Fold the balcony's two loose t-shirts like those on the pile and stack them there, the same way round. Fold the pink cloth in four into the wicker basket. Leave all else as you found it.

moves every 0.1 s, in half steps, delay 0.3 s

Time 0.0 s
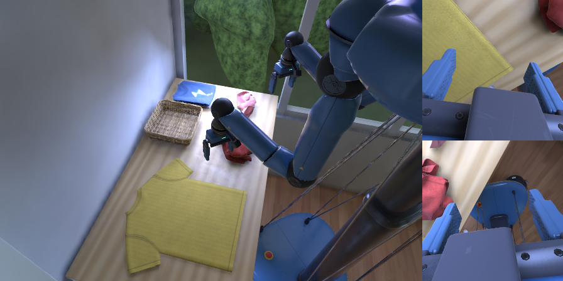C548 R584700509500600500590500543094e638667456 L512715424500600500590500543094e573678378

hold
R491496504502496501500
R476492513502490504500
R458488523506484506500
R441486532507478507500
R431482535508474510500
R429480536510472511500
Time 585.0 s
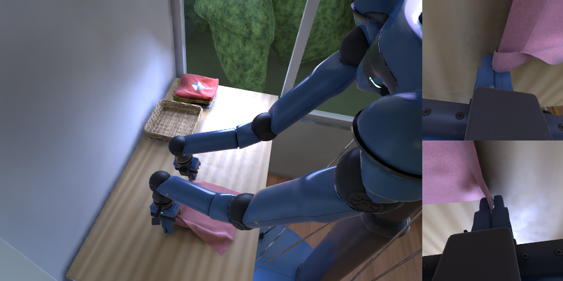C548 R487756424520598508406517531006e550672419 L466755363507595469593483469005e527674342

hold
hold
hold
hold
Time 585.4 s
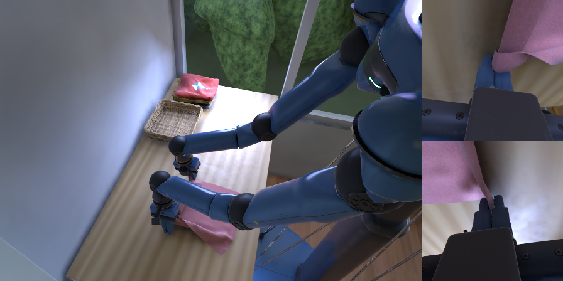C548 R487756424520598508406517531006e550672419 L466755363507595469593483469005e527674342

hold
hold
hold
hold
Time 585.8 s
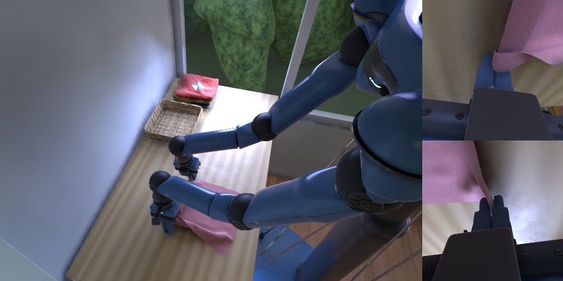C548 R487756424520598508406517531006e550672419 L466755363507595469593483469005e527674342

hold
hold
hold
hold
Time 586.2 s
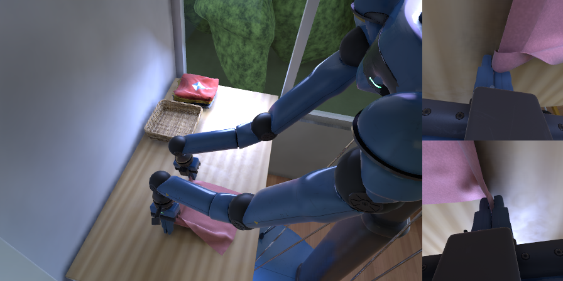C548 R486756424520598508406517531006e550672419 L466755363507595469593483469005e527674342

hold
hold
hold
hold
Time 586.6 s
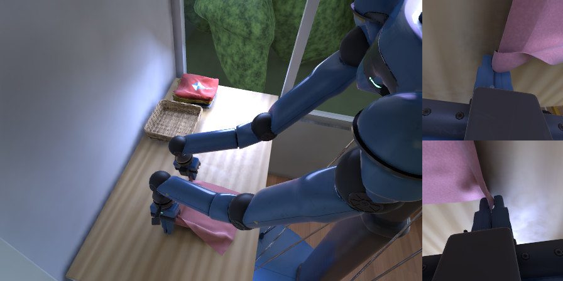C548 R487756424520598508406517531006e550672420 L466755363507595469593483469005e527674342

hold
L500500500500500500510
L500500500500500500506
hold
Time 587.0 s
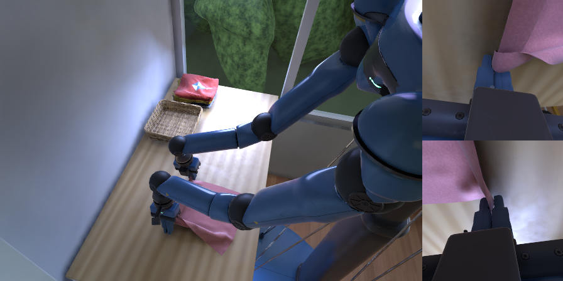C548 R486755424520598508406517531006e550672419 L466755363507595469593483469005e527674342

hold
hold
hold
L501498498500500500511
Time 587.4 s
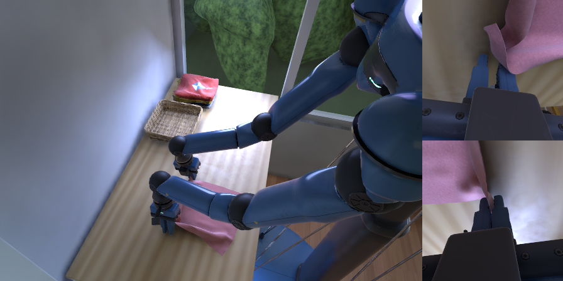C548 R487756424520598508406517531006e550672420 L466755363507595469593483469011e527674342

hold
L500500500
hold
hold
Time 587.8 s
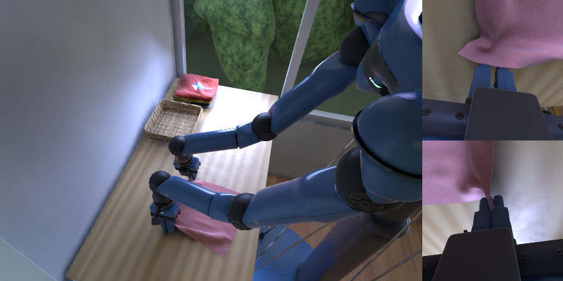C548 R487756424520598508406517531006e550672420 L466755363507595469593483469011e527674342

hold
hold
hold
hold
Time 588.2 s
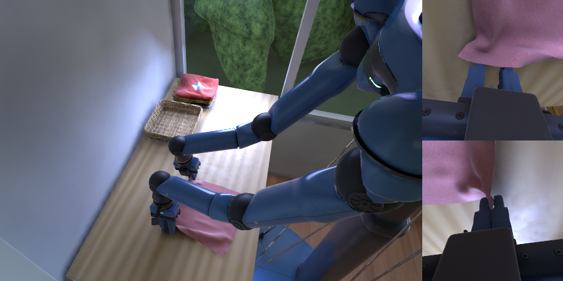C548 R486756424520598508406517531006e550672420 L466755363507595469593483469022e527674342

hold
hold
L496488495500500500503
L491474488500500500505
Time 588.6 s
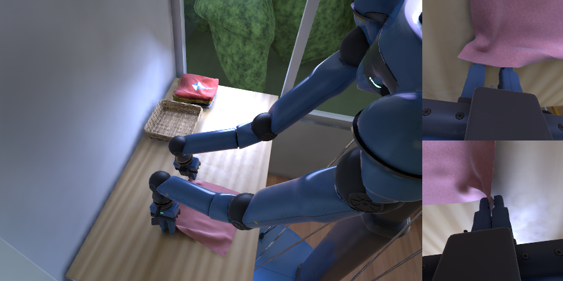C548 R487756424520598508406517531006e550672420 L466755363507595469593483469022e527674342

L489460479507498500500
L492452474514498499507
L495446474519498500500
L500444477521498501500
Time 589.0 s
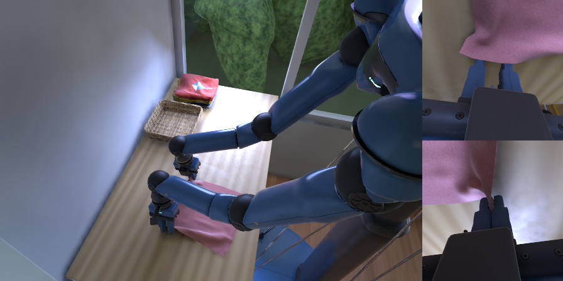C548 R487756424520598508406517531006e550672420 L465752361507595470594483469022e528675339

L506444487521498501500
L509442496517498499500
L514440504514498499500
L517442510513498501500
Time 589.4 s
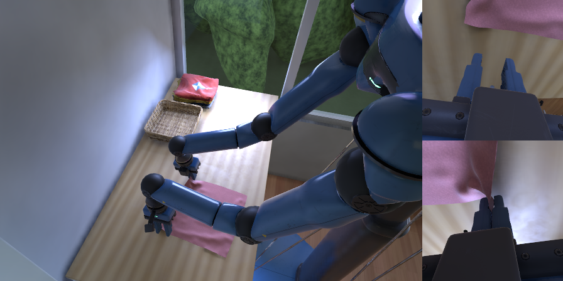C548 R487756424520598508406517531006e550672420 L464741356507598482594488468029e533679333

L518454513510498499500
R500498500 L514466511508498498500
L507482507
hold
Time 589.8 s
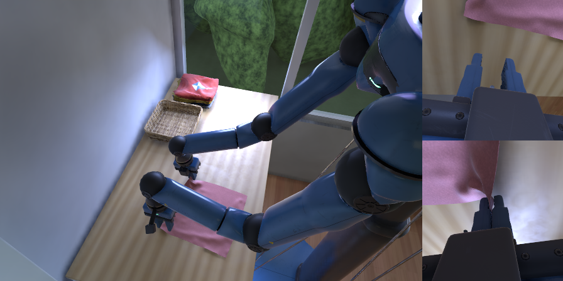C548 R487756424520598508406517531006e550672420 L467727357506600495595493469029e537681330

L500500500
hold
hold
hold
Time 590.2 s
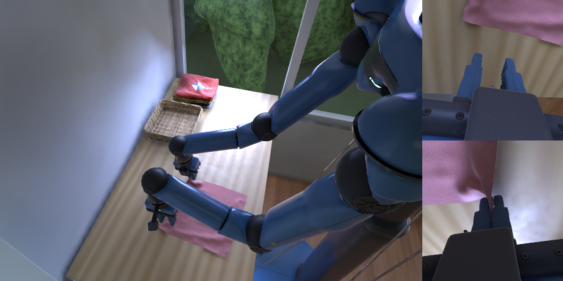C548 R487755424520598508406517531006e550672420 L469724358507600498595493469029e537681330

hold
hold
hold
hold
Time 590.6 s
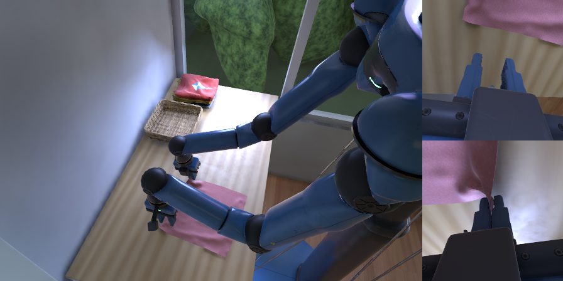C548 R486755424520598508406517531006e550672420 L469724358507600498595493469029e537681330

hold
hold
hold
hold
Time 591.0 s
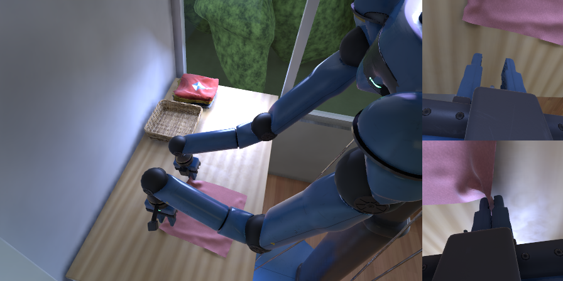C548 R487755424520598508406517531006e550672420 L469724358507600498595493469029e537681330

hold
hold
hold
hold
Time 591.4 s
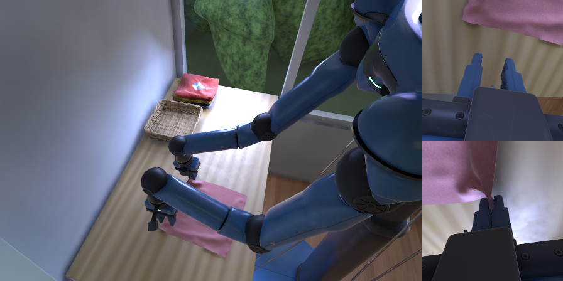C548 R487755424520598508406517531006e550672420 L469724358507600498595493469029e537681330

hold
hold
hold
hold
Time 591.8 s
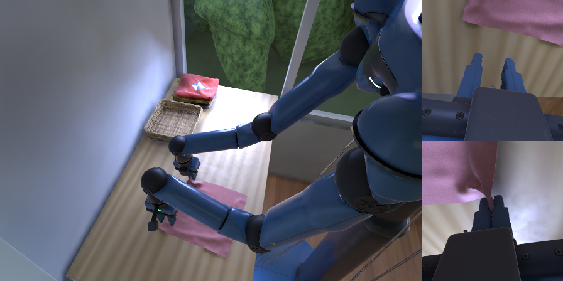C548 R487755424520598508406517531006e550672420 L469724358507600498595493469029e537681330

hold
hold
hold
hold
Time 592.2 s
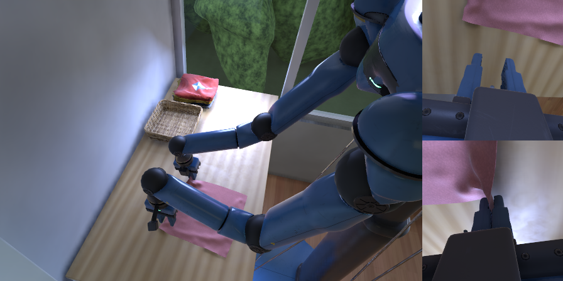C548 R487755424520598508406517531006e550672420 L469724358507600498595493469029e537681330

hold
hold
hold
hold
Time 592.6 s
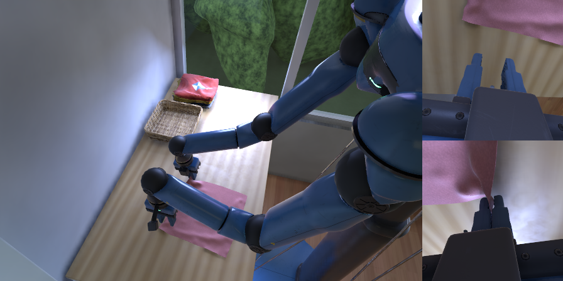C548 R487755424520598508406517531006e550672420 L469724358507600498595493469029e537681330

hold
hold
hold
hold
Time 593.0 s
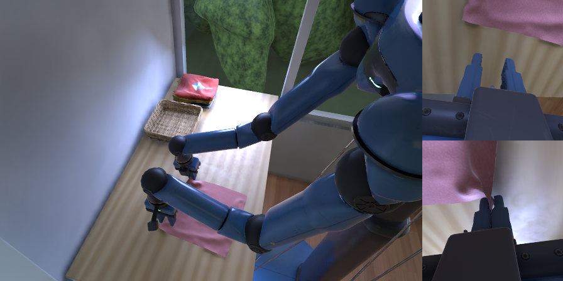C548 R486755424520598508406517531006e550672420 L469724358507600498595493469029e537681330

hold
hold
hold
hold
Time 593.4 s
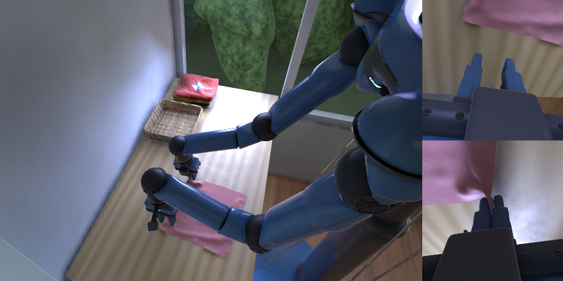C548 R487755424520598508406517531006e550672420 L469724358507600498595493469029e537681330

hold
hold
hold
hold
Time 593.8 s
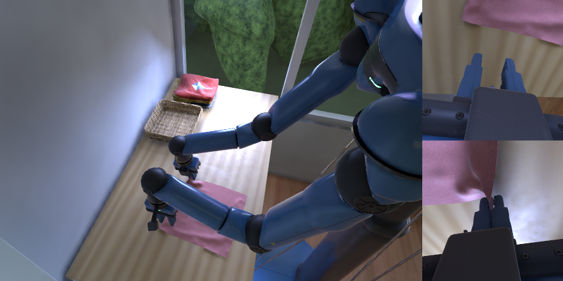C548 R486755424520598508406517531006e550672420 L469724358507600498595493469029e537681330

hold
hold
hold
hold
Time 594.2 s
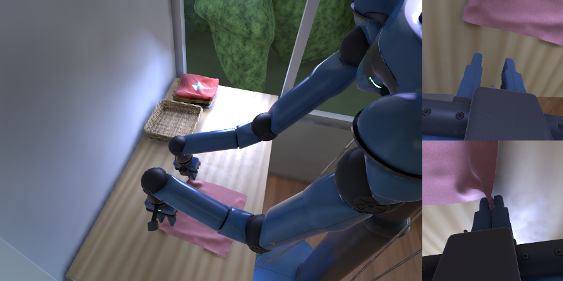C548 R487755424520598508406517531006e550672420 L469724358507600498595493469029e537681330

hold
L492510509500502500500
L484524518500502500503
L476542528498504499500
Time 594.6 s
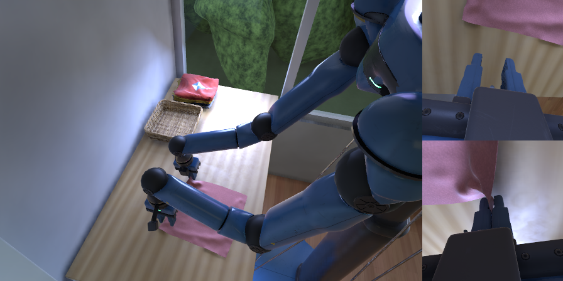C548 R487755424520598508406517531006e550672420 L469724358507600498595493469029e537681330

L474554531498506499500
L474560531500508500500
L478562524500506500500
L486564519500504500500
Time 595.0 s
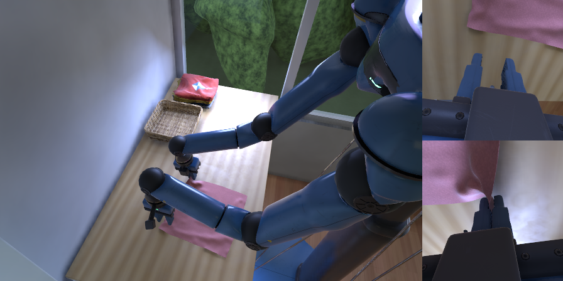C548 R487755424520598508406517531006e550672420 L465731362508600497594492467032e532679333

L491564515
L494554510502502501500
L497538505
L499520502
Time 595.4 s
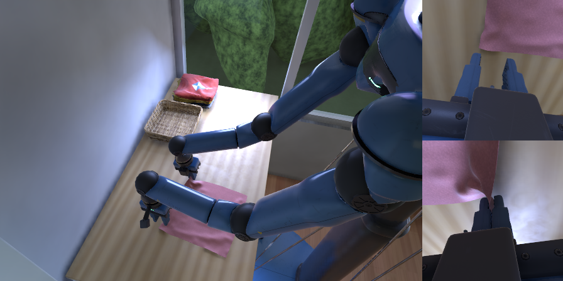C548 R486755424520598508406517531006e550672420 L461743367509600496592491463032e528676336

hold
hold
hold
hold
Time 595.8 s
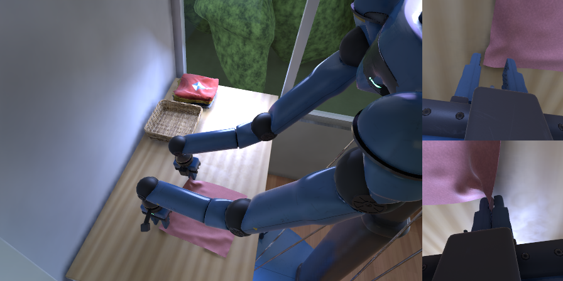C548 R486755424520598508406517531006e550672420 L460752369508600497592491462032e525674338

hold
hold
hold
hold
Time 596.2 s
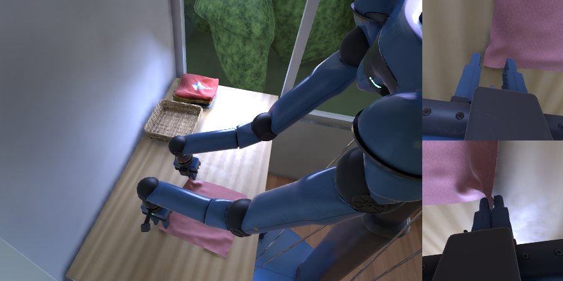C548 R487755424520598508406517531006e550672420 L460752369508600497592491462032e525674338

hold
hold
hold
hold
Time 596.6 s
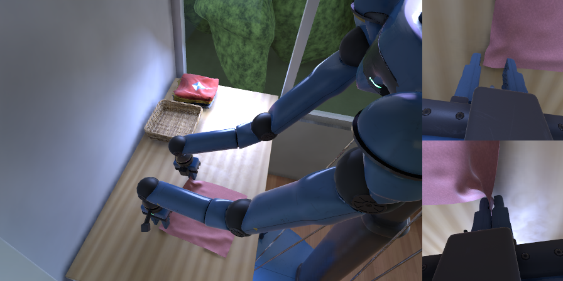C548 R487755424520598508406517531006e550672420 L460752369508600497592491462032e525674337

hold
hold
hold
hold
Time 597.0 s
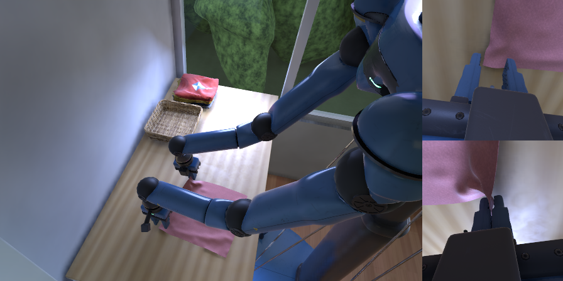C548 R487755424520598508406517531006e550672420 L460752369508600497592491462032e525674337

hold
hold
hold
hold
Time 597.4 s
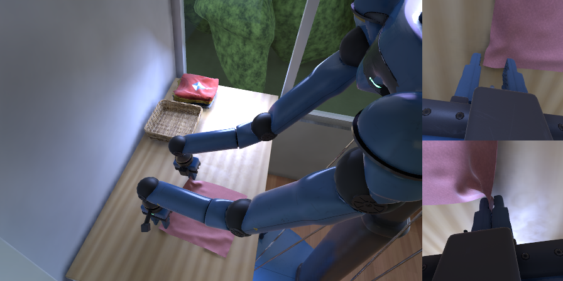C548 R487755424520598508406517531006e550672420 L460752369508600497592491462032e525674337

hold
hold
hold
hold
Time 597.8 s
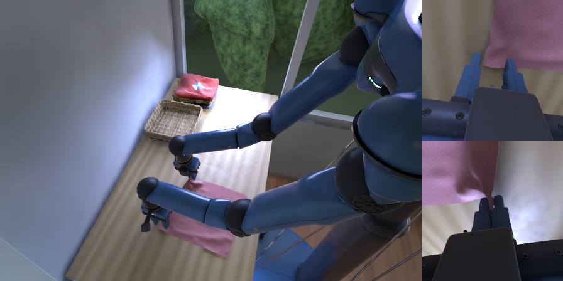C548 R487755424520598508406517531006e550672420 L460752369508600497592491462032e525674337

hold
hold
hold
hold
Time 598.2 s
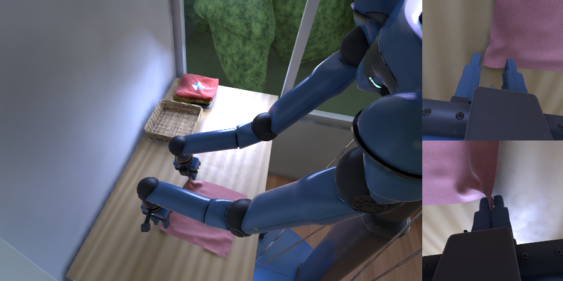C548 R487755424520598508406517531006e550672420 L460752369508600497592491462032e525674337

hold
hold
hold
hold
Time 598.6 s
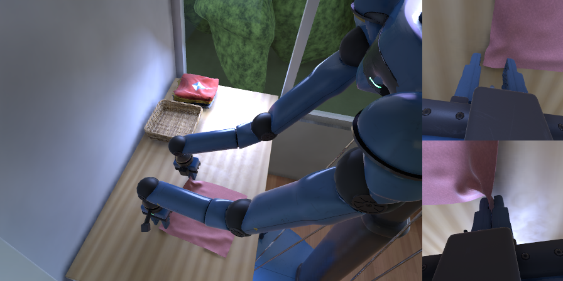C548 R487755424520598508406517531006e550672420 L460752369508600497592491462032e525674337

hold
hold
hold
hold
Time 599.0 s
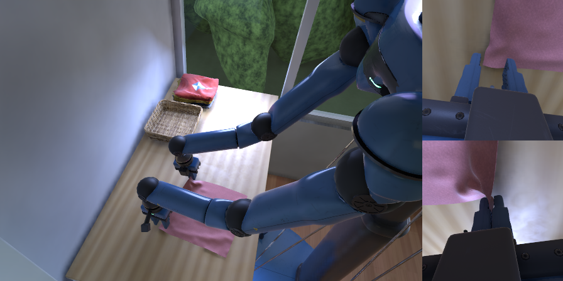C548 R487755424520598508406517531006e550672420 L460752369508600497592491462032e525674337

hold
hold
hold
hold
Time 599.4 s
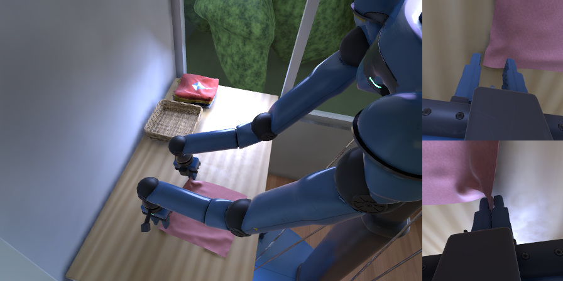C548 R487755424520598508406517531006e550672420 L460752369508600497592491462032e525674337

L500508500
L500518500
L500522500
L500518500
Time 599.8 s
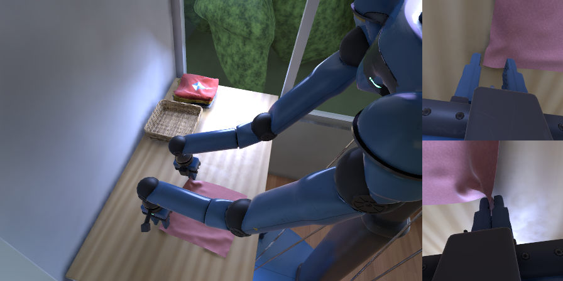C548 R487755424520598508406517531006e550672420 L460753369508600497592491462032e525674338

L499510502
hold
hold
hold
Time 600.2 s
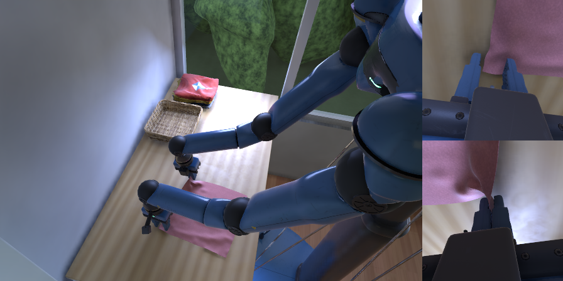C548 R487755424520598508406517531006e550672420 L460757369508600497592491462032e523673338

hold
L501502498
L501504498
L500504500
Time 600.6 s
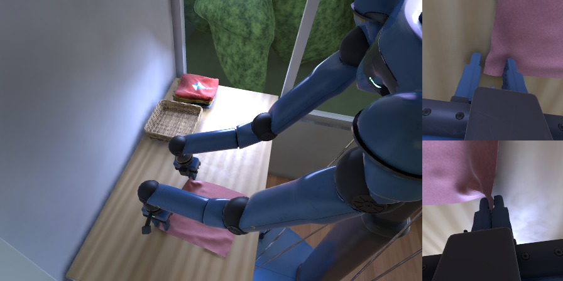C548 R487755424520598508406517531006e550672420 L460757369508600497592491462032e523673338

L500504500
L503504499
L503504499
L503506499498500499495
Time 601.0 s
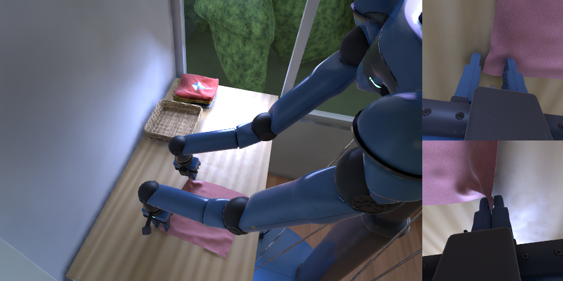C548 R487755424520598508406517531006e550672420 L459758369508600497592491462032e523673338

L506506499
L507506497500500500489
L507504497
L508504495499500497494
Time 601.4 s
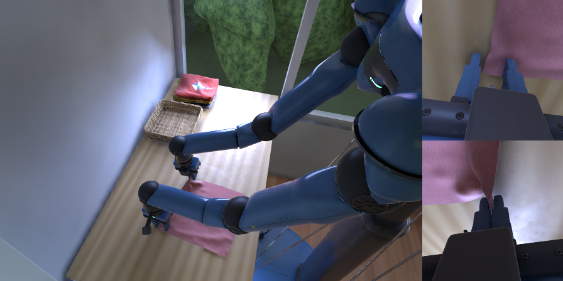C548 R487755424520598508406517531006e550671420 L459758369508600496592492462032e523672339

L509504496
L509504496499500497494
L509504496
L509504496498500499497
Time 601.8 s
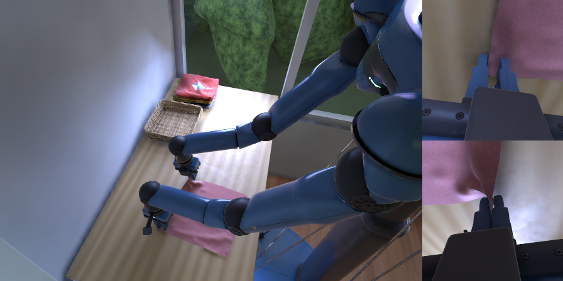C548 R486755424520598508406517531006e550672420 L460758369507600497592492462016e524673338

L509504496
L507504497501500498495
L508504495
L505504496498500499500
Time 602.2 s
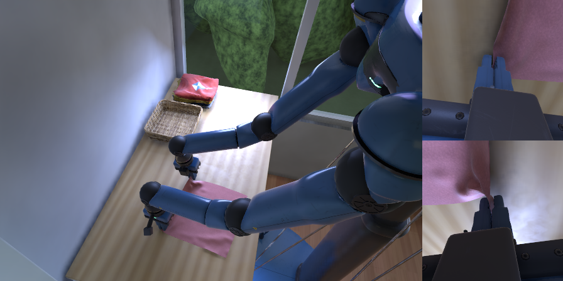C548 R487755424520598508406517531006e550672420 L461758368507600496592492462005e525674338

hold
hold
hold
L503502499
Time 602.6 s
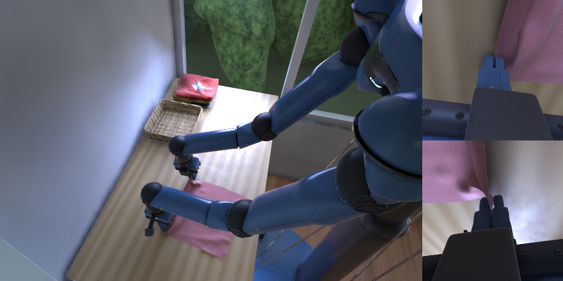C548 R487755424520598508406517531006e550672420 L462758368508600497592491462002e526674337

hold
hold
hold
hold
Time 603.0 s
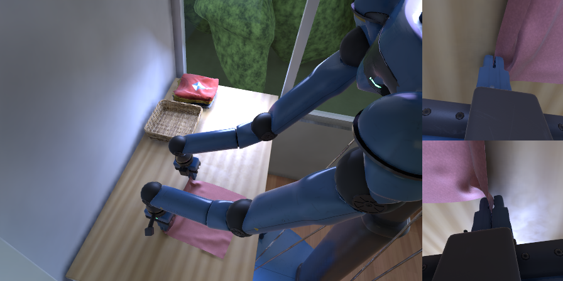C548 R487755424520598508406517531006e550672420 L462758368508600496592491462002e526674337

hold
hold
hold
hold
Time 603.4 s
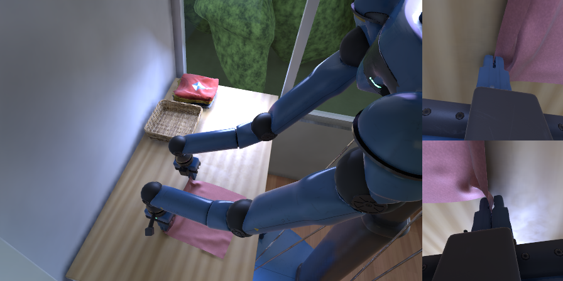C548 R487755424520598508406517531006e550672420 L462758368508600496592491462002e526674337

hold
hold
hold
hold
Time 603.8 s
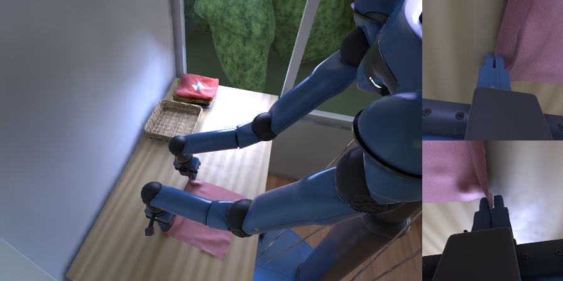C548 R487755424520598508406517531006e550672420 L462758368508600496592491462002e526674337

hold
hold
hold
hold
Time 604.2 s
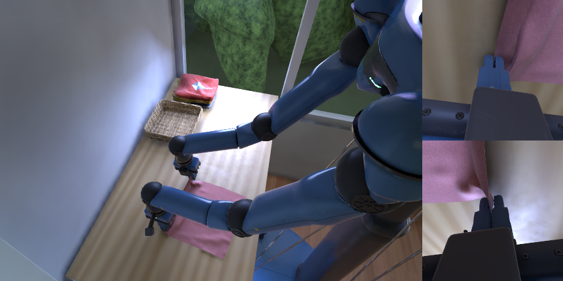C548 R487755424520598508406517531006e550672420 L462758368508600496592491462002e526674337

hold
hold
hold
hold
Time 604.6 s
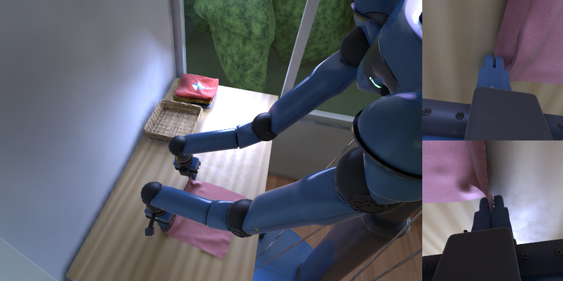C548 R487755424520598508406517531006e550672420 L462758368508600496592491462002e526674337

hold
hold
hold
hold
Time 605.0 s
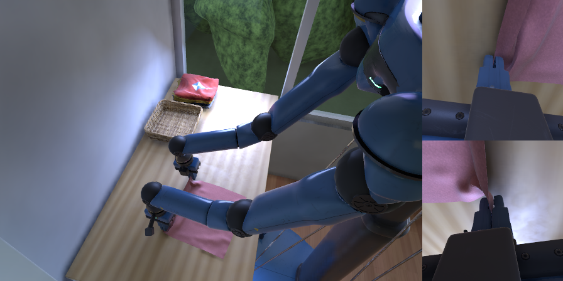C548 R487755424520598508406517531006e550672420 L462758368508600496592491462002e526674337

hold
hold
hold
hold
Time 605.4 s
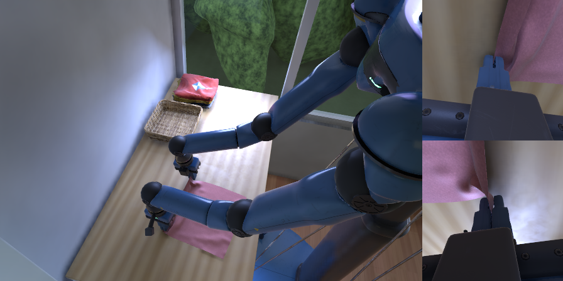C548 R487755424520598508406517531006e550672420 L462758368508600496592491462002e526674337

hold
hold
hold
hold
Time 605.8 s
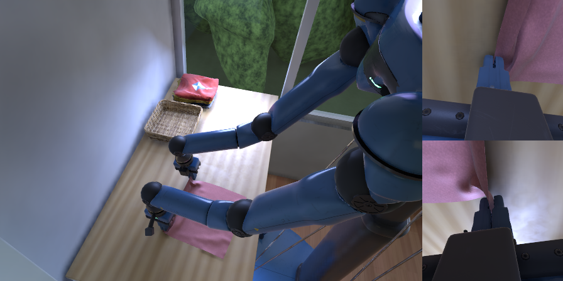C548 R487755424520598508406517531006e550672420 L462758368508600496592491462002e526674337

hold
hold
hold
hold
